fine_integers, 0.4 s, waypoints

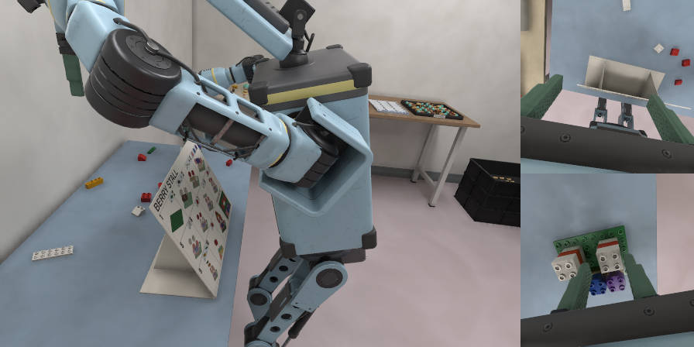R 454 -561 88, 2 0 -100, 4 -100 0, 43. L 465 180 501, 0 0 -100, 2 -100 0, 110. Base. Camera 126 827 681, -1 -88 -47, -99 -3 9
45401,-56116,8817,-31404,-649,-240,4334,46457,17982,50146,-31413,-310,21,11000,0,0,0

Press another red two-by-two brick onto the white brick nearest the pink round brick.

45806,-48885,10549,-31332,-2106,-151,4934,46444,17994,50123,-31414,-310,27,11000,-3,4,0
